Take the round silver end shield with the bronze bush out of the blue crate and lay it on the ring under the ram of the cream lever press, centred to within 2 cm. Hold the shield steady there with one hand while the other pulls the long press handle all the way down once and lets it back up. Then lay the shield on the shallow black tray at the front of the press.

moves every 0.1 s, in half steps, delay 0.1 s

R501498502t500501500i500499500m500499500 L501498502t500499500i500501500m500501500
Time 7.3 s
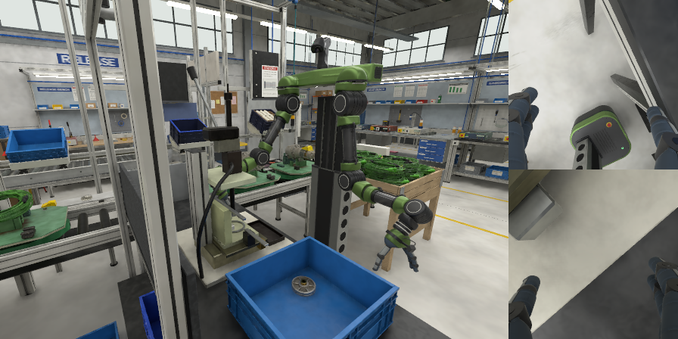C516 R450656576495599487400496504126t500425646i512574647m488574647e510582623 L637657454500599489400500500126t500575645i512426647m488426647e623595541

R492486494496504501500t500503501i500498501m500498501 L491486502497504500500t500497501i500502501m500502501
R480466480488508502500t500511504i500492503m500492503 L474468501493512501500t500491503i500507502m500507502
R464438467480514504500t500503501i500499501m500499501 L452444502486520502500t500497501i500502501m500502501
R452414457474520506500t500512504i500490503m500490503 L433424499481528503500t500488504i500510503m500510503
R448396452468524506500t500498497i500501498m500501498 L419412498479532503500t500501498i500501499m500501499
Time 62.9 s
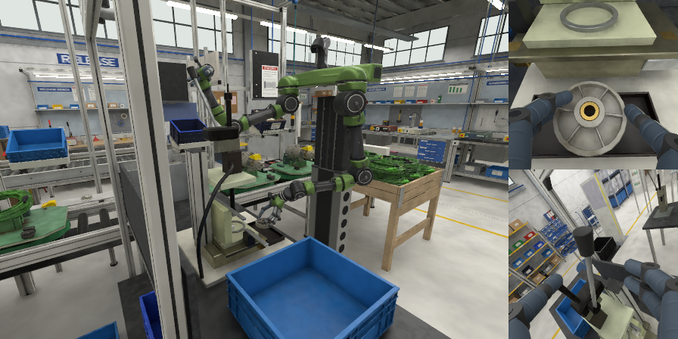C516 R438471552493529405411541519074t500454646i512545647m488545647e470535621 L513648537437564456450509586072t500546646i512467646m488447646e642594558

L500542500
L502536499
L503534500
L503530500
L503528500t500490499m500516500
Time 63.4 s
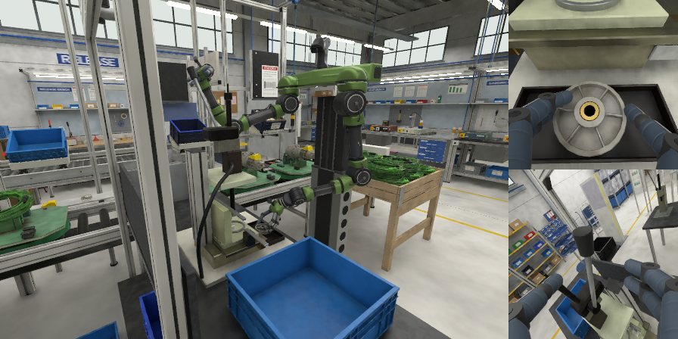C516 R438471552493529405411541519074t500454646i512545647m488545647e470535621 L512657537436564456450509586072t500546646i512467646m488447646e639594558

L503520500t500497500m500505500
Lt500501500i500499500m500499500
Lt500503500i500498500m500498500
Lt500504500i500496500m500498500
Lt500505500i500496500m500497500
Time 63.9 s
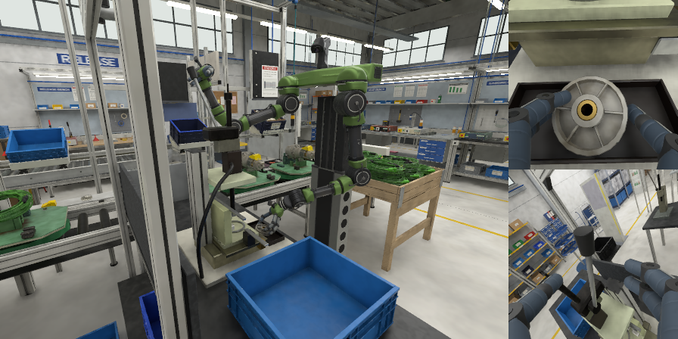C516 R438471552493529405411541519074t500454646i512545647m488545647e470535621 L512659537436563456450509586076t500548646i512466646m488444646e638594558

Lt500510500i500479500m500491500
Lt500507500i500473500m500491501
R506496500 Li500473499m500496501
Li500485499m500503501
Li500500499m500507500
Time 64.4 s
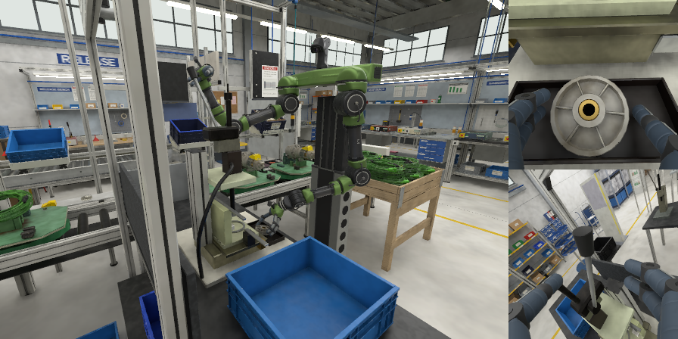C516 R438471552493529405411541519074t500454646i512545647m488545647e470535621 L512659537436564456450509586103t500557646i512436646m488436647e638594558

Li500507501m500508500
hold
Li500504501
hold
hold
L507482505t500501500m500499500
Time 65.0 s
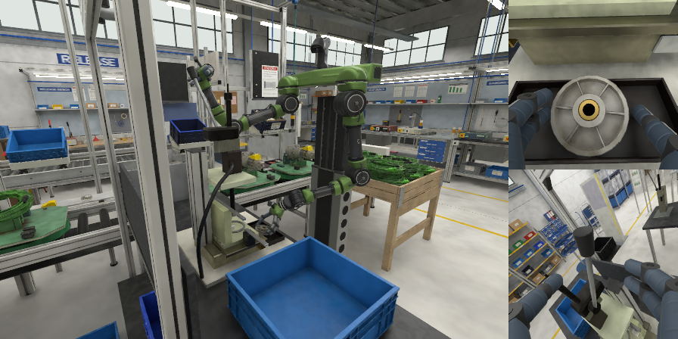C516 R438471552493529405411541519074t500454646i512545647m488545647e470535621 L512659537436564456450509586096t500557646i512443647m488444647e638594558

L512462508
L520438514503500497500
L530420519506500492500t500505500i500496500m500496500
L542404527513502484500t500507500i500494500m500494500
L551392532519502476500
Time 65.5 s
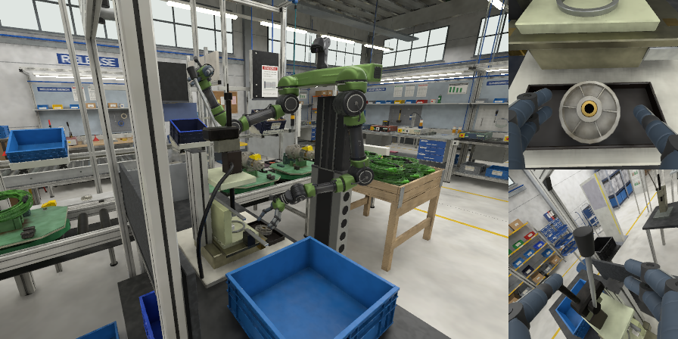C516 R438471552493529405411541519074t500454646i512545647m488545647e470535621 L516648540438567459450508587104t500561646i512440647m488440647e644593558

L557392536523500472500
L557398533522500471500
L550414528519500473500
L541430523516500479500
L527456516511500485500
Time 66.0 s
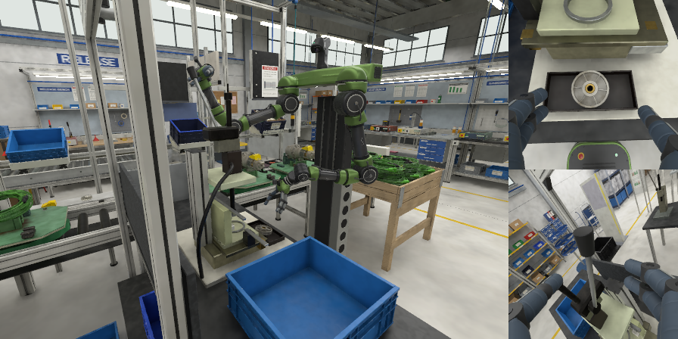C516 R438471552493529405411541519074t500454646i512545647m488545647e470535621 L526631546450581469452505588109t500564646i512437647m488437647e648592558

L516476510
hold
hold
hold
L484514487
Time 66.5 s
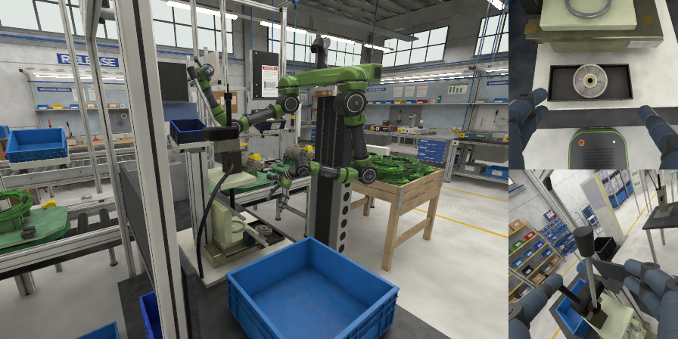C516 R438471552493529405411541519074t500454646i512545647m488545647e470535621 L528627548455584472452504588109t500564646i512437647m488437647e647592558

L466530476t500496501i500503501m500503501
L445550460500498503500t500498500i500502500m500502500
L434562454t500495501i500503501m500504501
L434568454498498504500t500499499i500501499m500501499
L442570457t500497500i500502500m500502500
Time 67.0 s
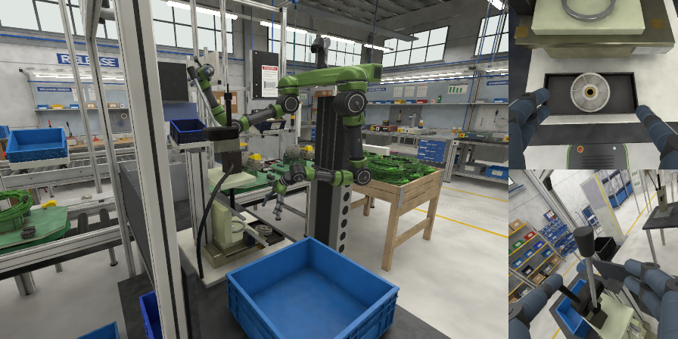C516 R438471552493529405411541519074t500454646i512545647m488545647e470535621 L518636541454584471451503587103t500560646i512440647m488441647e637595559

L460570468t500500499i500501499m500500499
L475570480t500496500i500502500m500503500
L488570489t500500499i500501500m500501500
L496570495t500495500i500503500m500504500
L500566500t500501500i500501500m500501500
